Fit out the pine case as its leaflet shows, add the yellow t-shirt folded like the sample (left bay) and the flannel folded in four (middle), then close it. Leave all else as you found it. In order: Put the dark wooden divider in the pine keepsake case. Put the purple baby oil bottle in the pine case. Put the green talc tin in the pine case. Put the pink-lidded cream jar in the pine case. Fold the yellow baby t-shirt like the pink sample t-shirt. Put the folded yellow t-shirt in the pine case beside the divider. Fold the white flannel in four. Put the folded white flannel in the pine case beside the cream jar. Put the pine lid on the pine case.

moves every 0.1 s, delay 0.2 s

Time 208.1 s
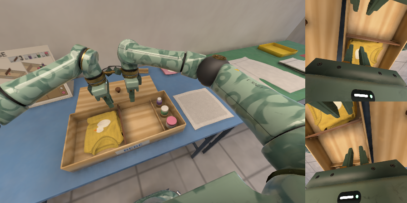C548 R474595343493599489470509595018e546545324 L450596332513599495531491405019e402549277 E482548

B511434487
B511432486
B511431486
B511430486
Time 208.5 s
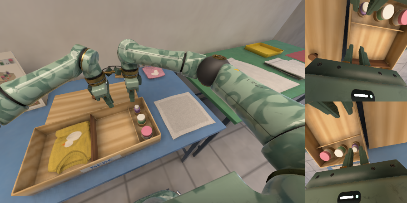C548 R474595343493599488470509595018e545545323 L450596332513599495531491405019e402549276 E482548

B511432487
B511434487
B510436487
B510439488
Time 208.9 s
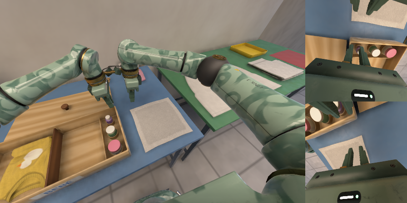C548 R474595343492599488470509595018e545545323 L450596332512599495531491405019e402549276 E482548

B509443489
B509448489
B508454490
B507460492
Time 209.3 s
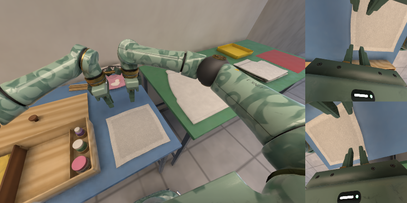C548 R474595343492599488470509595018e545545323 L450596332512599495531491405019e402548276 E482548

B505466494
B504473495
B503481496
B502489497
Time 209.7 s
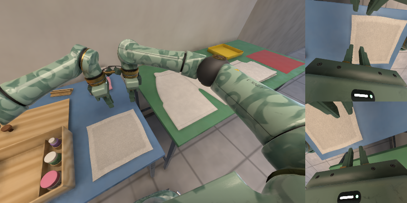C548 R474595343492599488470509595018e545545323 L450596332512599495531491405019e402548276 E482548

hold
hold
hold
hold
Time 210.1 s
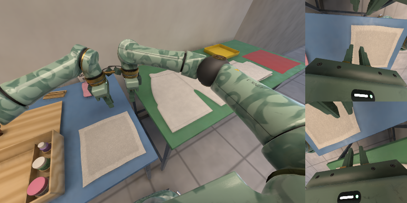C548 R474595343492599488470509595018e545545323 L450596332512599495531491405019e402548276 E482548

hold
hold
hold
E503501
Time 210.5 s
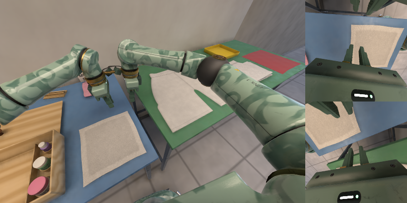C548 R474595343493599488470509595018e545545323 L450596332513599495531491405019e402549276 E482548

E520506
E548513
E572520
E579522
